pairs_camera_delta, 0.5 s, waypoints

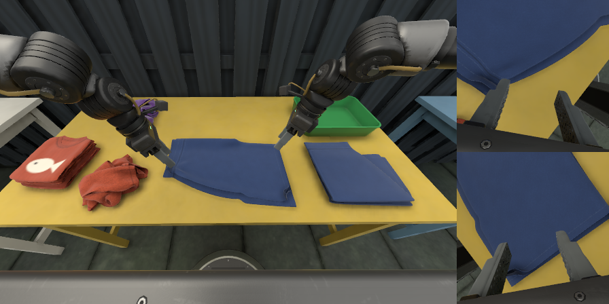R 173 -38 502, -34 61 71, 44 -57 70, 55. L -186 15 470, 34 60 72, 46 56 -69, 55. Base. Camera 1320, 0 -63 -77

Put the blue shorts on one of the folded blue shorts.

R: position x=-86 y=-40 z=+68 rotation rx=-6.3 ry=+28.1 rz=+17.4 | L: position x=+97 y=+31 z=+5 rotation rx=-7.4 ry=-27.6 rz=-17.5 | base forward=+0 left=+0 turn_left=+0.0
